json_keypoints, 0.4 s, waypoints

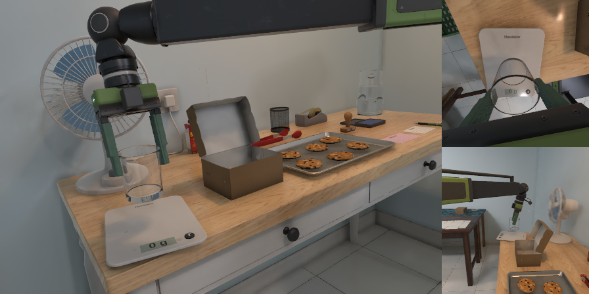R 547 634 137, -25 0 -97, 0 -100 0, 79. Camera -15 811 308, 82 -52 -26, -55 -83 -9
{"arm": {"points": [576.6, 634.2, 253.4, 546.9, 683.4, 137.1, 547.1, 584.7, 137.2]}}

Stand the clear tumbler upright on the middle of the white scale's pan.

{"arm": {"points": [577.7, 634.3, 207.2, 547.2, 681.6, 91.0, 547.4, 586.6, 91.1]}}
